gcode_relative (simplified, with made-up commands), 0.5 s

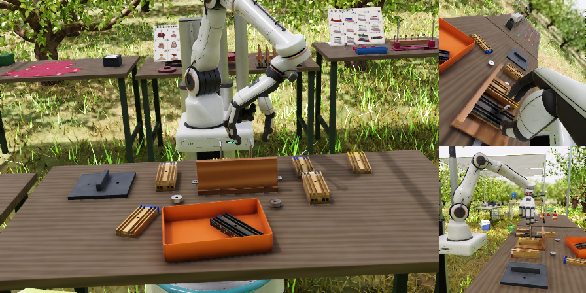R 517 167 143, -1 1 -100, 2 -100 -1, 62, tips 21 25 176, 34 108 178, 9 108 178, -14 57 94, -31 56 84. Base. Camera 2033 118 667, -94 -3 -34, -2 100 -5

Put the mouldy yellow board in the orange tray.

G91 G1 X1.9 Y-0.4 Z-57.6 A0.0 B0.0 C0.0 S61.8
